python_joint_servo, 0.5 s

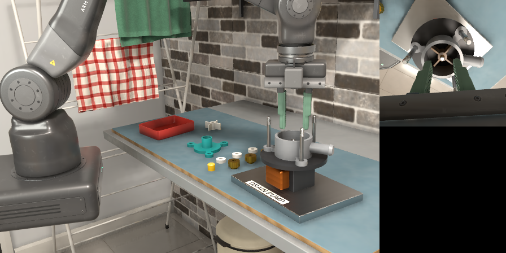R joints 13 41 76 0 63 -77, 573 -189 159, 0 0 -100, 89 -45 -1, 33. Torso joints 433. Camera 257 -953 408, 13 95 -29, 99 -16 -6
arm.servo_j([0.234, 0.713, 1.326, 0.003, 1.105, -1.341])
arm.gripper.move(0.033)
torso.move(0.433)

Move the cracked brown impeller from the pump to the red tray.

arm.servo_j([0.234, 0.724, 1.345, 0.003, 1.069, -1.349])
